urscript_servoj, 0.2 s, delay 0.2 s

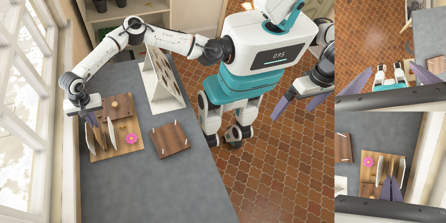R joints 53 119 -71 68 -69 83 -50, 127 -761 1006, 0 -1 -100, 1 -100 1, 3. L joints 122 2 -87 82 -59 98 -97, 369 -56 1165, 0 0 -100, 0 -100 0, 128. Torso joints 382. Base. Camera 650 -576 1769, -55 14 -83, 26 97 -1
servoj([0.9287, 2.0782, -1.2479, 1.1872, -1.2025, 1.4512, -0.8711]) # right
rq_move(249) # right
servoj([2.1276, 0.0433, -1.5194, 1.4287, -1.0255, 1.7122, -1.7010]) # left
rq_move(0) # left
set_torso([0.382])
set_base([0.000, 0.000, 0.0000])

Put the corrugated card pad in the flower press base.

servoj([0.8395, 2.1317, -0.9839, 1.1552, -1.2266, 1.6419, -0.8247]) # right
rq_move(255) # right
servoj([2.1276, 0.0454, -1.5189, 1.4310, -1.0255, 1.7115, -1.7006]) # left
set_base([0.000, 0.000, -0.0002])
